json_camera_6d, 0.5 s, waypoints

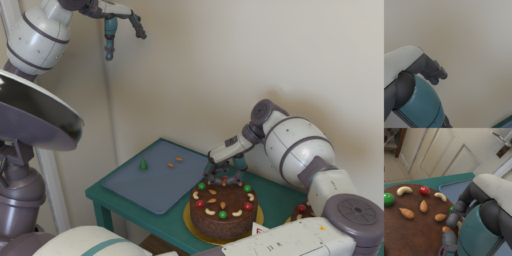R 94 167 1236, -3 86 51, -100 -4 0, 1, tips 24 42 133, 27 72 135, 9 55 81. L -210 -265 1294, 15 74 66, -63 58 -52, 119, tips 22 14 152, 30 -130 154, 6 -130 154. Camera 1726, -2 -86 -52
{"right": {"position": [0.094, 0.167, 1.236], "rotation": [-0.021, 0.514, -0.858, -0.999, -0.039, 0.001], "gripper": 0.001, "thumb": [0.024, 0.042, 0.133], "index": [0.027, 0.072, 0.135], "middle": [0.009, 0.055, 0.081]}, "left": {"position": [-0.210, -0.265, 1.294], "rotation": [0.765, 0.337, -0.549, -0.627, 0.583, -0.517], "gripper": 0.119, "thumb": [0.022, 0.014, 0.152], "index": [0.030, -0.130, 0.154], "middle": [0.006, -0.130, 0.154]}}

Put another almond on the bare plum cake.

{"right": {"position": [0.096, 0.182, 1.247], "rotation": [-0.074, 0.513, -0.855, -0.997, -0.066, 0.046], "gripper": 0.000, "thumb": [0.024, 0.045, 0.132], "index": [0.027, 0.069, 0.134], "middle": [0.009, 0.055, 0.081]}, "left": {"position": [-0.210, -0.265, 1.294], "rotation": [0.765, 0.337, -0.548, -0.627, 0.583, -0.517], "gripper": 0.119, "thumb": [0.022, 0.014, 0.152], "index": [0.030, -0.130, 0.154], "middle": [0.006, -0.130, 0.154]}}
